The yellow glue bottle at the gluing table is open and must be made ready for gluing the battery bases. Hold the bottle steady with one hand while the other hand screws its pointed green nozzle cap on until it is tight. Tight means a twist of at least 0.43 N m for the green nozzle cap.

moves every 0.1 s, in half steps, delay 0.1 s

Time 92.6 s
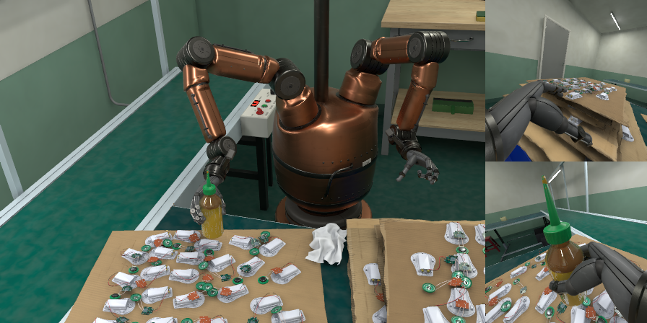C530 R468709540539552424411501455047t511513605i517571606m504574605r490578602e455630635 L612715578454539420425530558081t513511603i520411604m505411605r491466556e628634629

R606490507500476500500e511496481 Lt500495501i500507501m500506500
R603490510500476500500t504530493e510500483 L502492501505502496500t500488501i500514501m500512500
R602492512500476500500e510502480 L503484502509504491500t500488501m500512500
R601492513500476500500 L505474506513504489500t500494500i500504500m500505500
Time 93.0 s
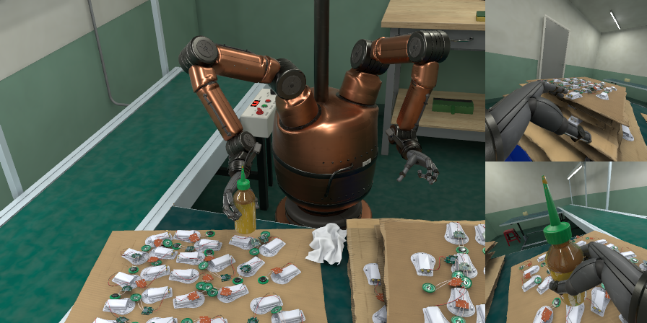C530 R491707541551552432420500440047t511513605i517571606m504574605r490578602e458629631 L612714578454541421425530559076t513506604i520418606m505416605r491466556e627632630

R603492515500478500500 L507470507517506487500t500495500i500502500m500505500
R602494519500476500500 L507464507520508482500t500490500i500505500m500505500r500500499
R602494522500476500500 L509462509521508481500t500497500i500502500m500503500
R601496523501476498500 L507458510522510479500t500487500i500506500m500506500r500500499
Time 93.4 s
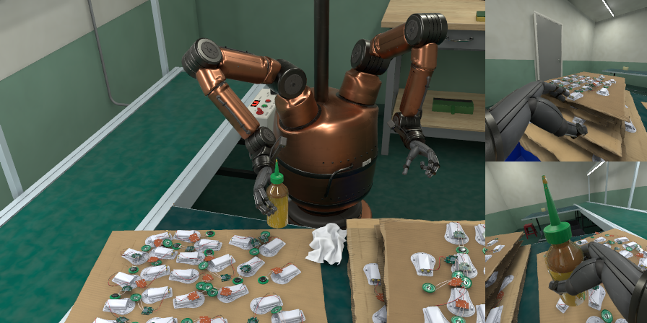C530 R514706544562553442432500427047t512513605i517571606m504574605r490578602e461629624 L613709579455554429431530566058t513496605i520425605m505425605r491466556e626620636

R600496525502476501500 L507458510524510480500t500503500i500498500m500499500r501500500
R599496529502476501500e524514463 L506460509524508480500m500499500
R598498531500478500500 L505460511524508480500i500497500r500500501
R597500533500478500500 L505460511524510480500
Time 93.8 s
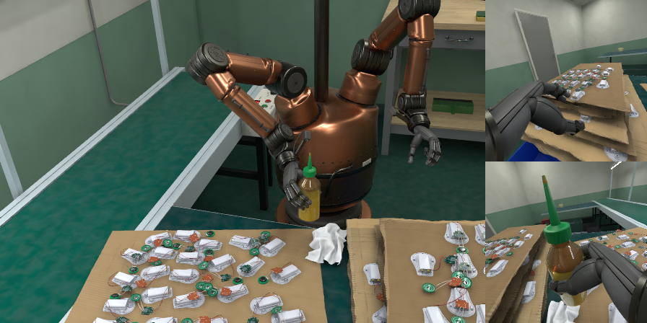C530 R536705550571553454446501416047t512513605i517571606m504574605r490578602e465631616 L615701582461571442440528575054t513493605i520427606m505426605r492466555e623604649

R598500536500476500500 L505460511522510479500
R598502538500476500500 L505460511522508479500
R596504542500476500500 L503460510524508480500
R595508543501476498500t505530493m500491499e541534453 L502460511524508480500
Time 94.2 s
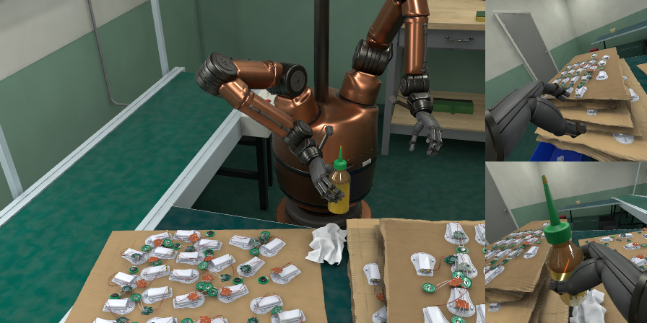C530 R558706558578553467461500408047t512513605i517571606m504574605r490578602e472636606 L616693584469585458449523583057t513496605i520426605m505426605r492466556e619594663

R593510545501476498500e545538454 L502460511524510480500
R591512548500478500500e551538453 L501462513524510480500
R590516550500478500500e558540453 L498462513522508479500
R587522550502476501500e562544458 L494464515522508479500
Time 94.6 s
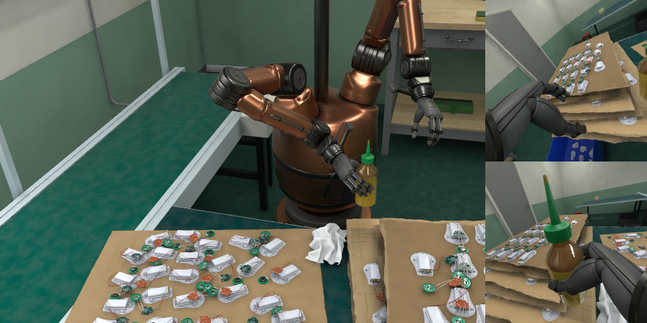C530 R578708568583553481478501403047t513513605i517571606m504574605r490578602e482643596 L617685587480595476458514590057t513496605i520426605m505426605r492466556e613589673

R584524551500478500500 L491470516524510480500
R584530555500488500500 L489494512524508480500
R582536554500496500500 L487522505521508481500
R574542551 L487548501515506486500
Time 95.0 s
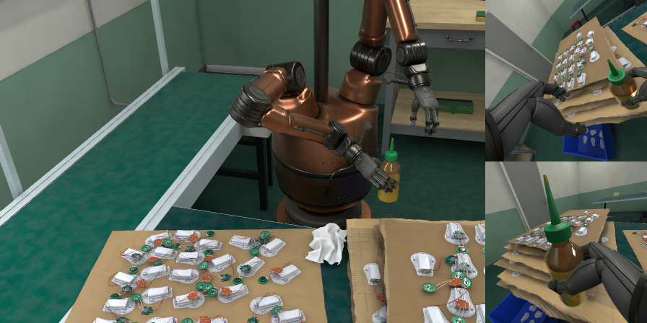C530 R595713577585553493491501400047t513513605i517571606m504574605r490578602e497654586 L616679591492599491465506594057t513496605i520426605m505426605r492466556e599587676

R566544545 L490562500
R553542536e567564492 L494562501
R540538526 L499556502500500500500
R526530516t502530493 L499546502
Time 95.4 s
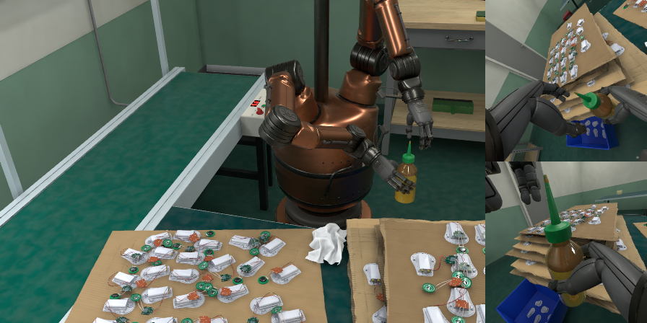C530 R612724589585553494492501400047t513513605i517571606m504574605r490578602e515669581 L614692591500600500468500595057t513496605i520426605m505426605r492466556e594591667

R517522510 L497538500
R508512506 L499528502
L500518500
L500508500
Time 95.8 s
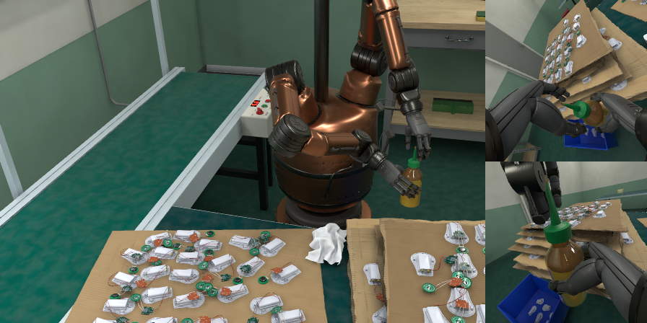C530 R616729591585553494492501400047t513513605i517571606m504574605r490578602e521675582 L614700591500600500468500595057t513496605i520426605m505426605r492466556e594594661

L500504500
hold
hold
hold
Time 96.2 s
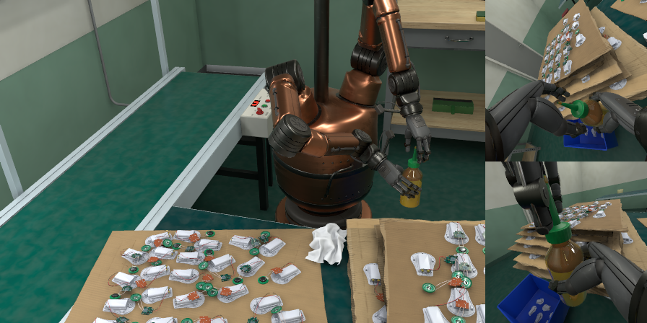C530 R616729591585553494492501400047t512513605i517571606m504574605r490578602e521675582 L614702591500600500468500595057t513496605i520426605m505426605r492466556e595595659

hold
L497506498t500495500i500504500m500505500
L496514495
L496520495i500504500m500505500
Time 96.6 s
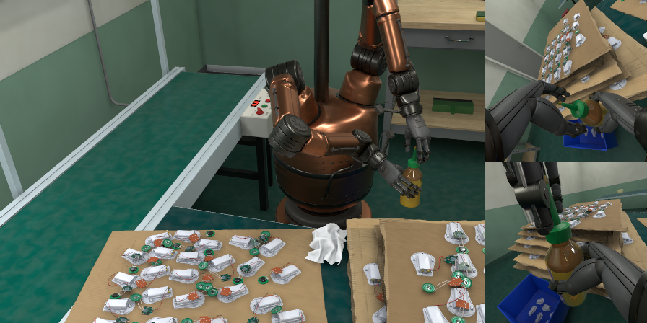C530 R616729591585553494492501400047t512513605i517571606m504574605r490578602e521675582 L613702591500600500468500595056t513495605i520426606m505426605r492466556e595595659

L498520496t500496500i500504500m500504500
L498516499t500491499i500504500m500505499r500500499
L498510499t500498500m500502500
L500506500t501487498i500507499m500507498
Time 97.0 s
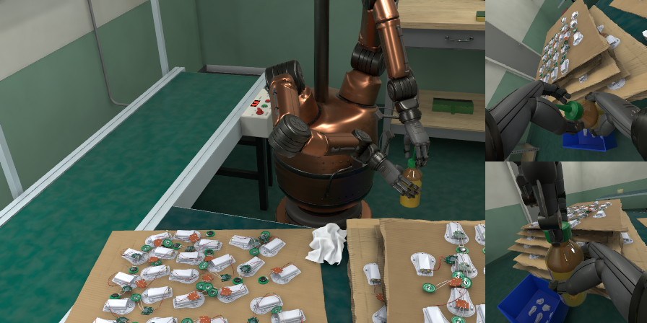C530 R616729591585553494492501400047t512513605i517571606m504574605r490578602e521675582 L613706590500600500468500595044t513489605i520432606m505433605r492466556e594597655

Lt500503500i500501500m500499500
Li500499500
Lt499498501i500504500m500503501r500500501
Lt500496501i500505500m500504501
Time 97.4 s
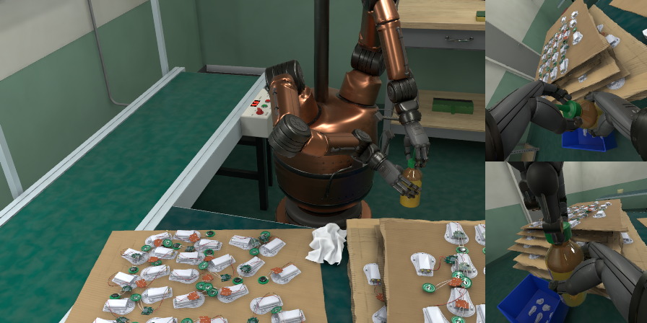C530 R616729591585553494492501400047t512513605i517571606m504574605r490578602e521675582 L613707590500600500468500595038t513486604i520435605m505435605r492466555e594598655

Lt500495500
Lt500495500i500505500m500505500
Lt500493499i500503500m500504499r500500499
Lt502478494i499510498m500510497r500500498
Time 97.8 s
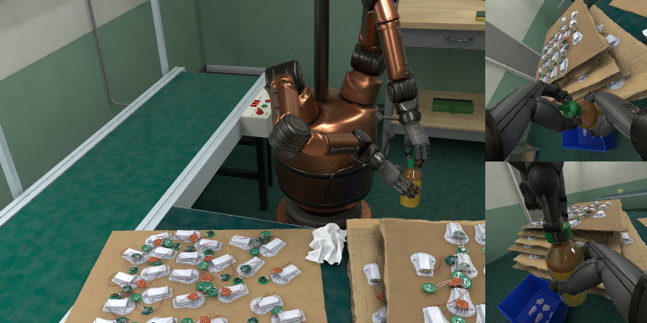C530 R616729591585553494492501400047t512513605i517571606m504574605r490578602e521675582 L613707590500600500468500595030t513482605i520440605m505439606r492466556e594598655

Lt503467486i498515495m500515493r500500497
Lt503467486i498516495m499516493
Li498516495m499518493r500500498
Lt503470488m499517494r500500498
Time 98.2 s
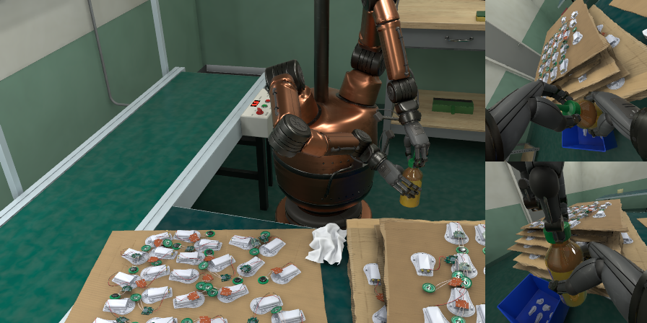C530 R616729591585553494492501400047t513513605i517571606m504574605r490578602e521675582 L613707590500600500468500595025t513478604i520442605m505440605r492466553e594598655

Lt502472489i498514496m500516494r500500498
Lt502476491i499512496m501514495r500500498
Lt501479493i499510497m501512496r500500498
Lt501481494i499509498m501510497r500500498
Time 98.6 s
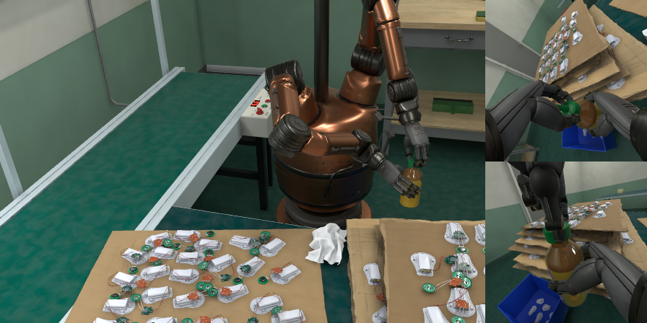C530 R616729591585553494492501400047t512513605i517571606m504574605r490578602e521675582 L613707590500600500468500595025t513478604i520442605m504440605r492466551e594598655

L500500500500504500500t500483495i499508498r500499498
L499502502502520501500t500484495i499507498r500499498
L499502502502538501500t500485496m500509497
L502502501502552501500r500499499
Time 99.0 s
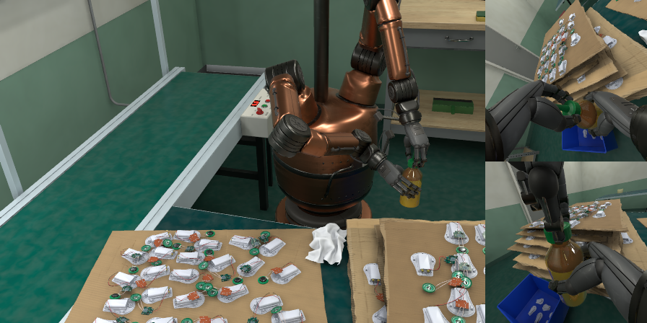C530 R616729591585553494492501400047t512513605i517571606m504574605r490578602e521675582 L612707590500600500474500597026t513479604i520442605m505440605r492465549e598597655

L499500502499560502500t501479494i498510498m500511497r500499499
L499500502499560502500t501474491i498511497m500513496
L499500502500554503500
L497500500502548501500t501475491
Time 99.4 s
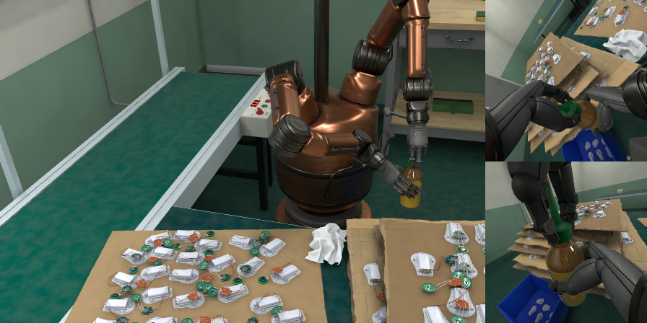C530 R616729591585553494492501400047t512513605i517571606m504574605r490578602e521675582 L612708590500600500515500599026t513479604i520442605m505440605r491464547e622599657

L498502499500544500500t501476492
L498502499499544502500
L500500500500548503500t501477492m499512496
L500500500500558503500t501478493i499509498m499511497e612596519
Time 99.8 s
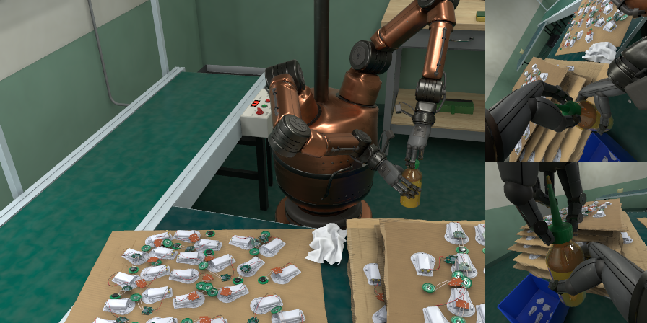C530 R616729591585553494492501400047t513513605i517571606m504574605r490578602e520675582 L612708590501600501547499588025t513479604i520443605m506440605r492464547e645608661

L498500499499570502500t501479493
L497500498499580504500t501479494i499508498m500510497
L497502498500594503500t500480494e543612471
L496502499500606503500t499482495i499507498m500509497
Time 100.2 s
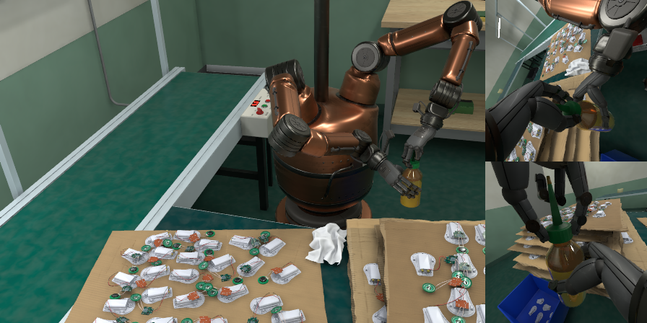C530 R616729591585553494492501400047t513513605i517571606m503574605r490578602e520675582 L613707590501600500584499555026t514480605i520442605m505441605r492464547e665630663

L493500500500610503500
Rt501530493 L492500501500612503500t499483495m500508497
L492502501502612501500t499482495
L492502501502612501500t499481494i499508498m500509497
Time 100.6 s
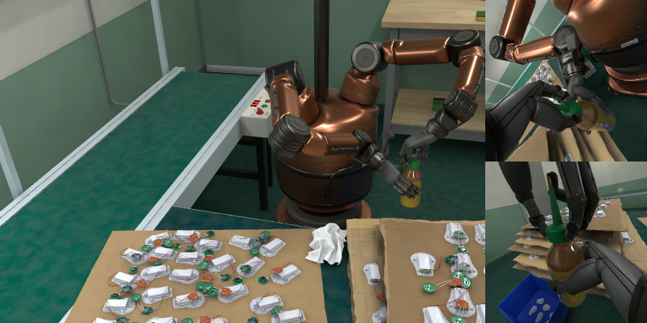C530 R616729591585553494492502400047t514513605i517572606m503574605r490578602e520675582 L613707590500600499598499479026t514480605i520442605m505441605r492464547e664647651

L492502501502612501500t499478493i499510497m500511496
L492502501503612500500t499477493m500512496
L492502501503612500500t499476492i499511497e420484443
L492502501503608500500m500513495e429470459
